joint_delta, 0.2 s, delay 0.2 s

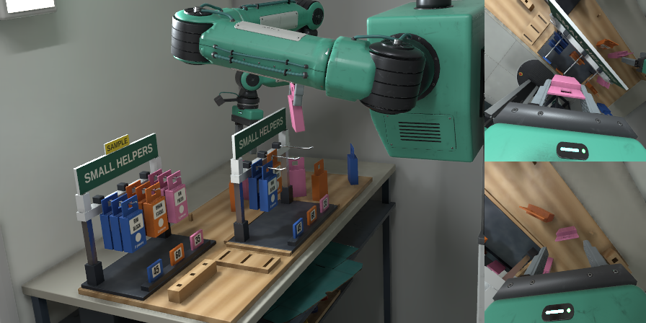R joints 71 43 -78 87 79 -81 -16, 666 -245 173, 7 12 -99, 85 -52 0, 72. L joints 102 8 -87 114 96 -96 -40, 412 -64 372, 15 6 -99, 56 -83 3, 55. Torso joints 790. Base. Camera -272 1444 724, 47 -83 -29, -88 -47 -8

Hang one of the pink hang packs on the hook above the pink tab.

R490492497482490514491500 L449435432543396551445498 T501
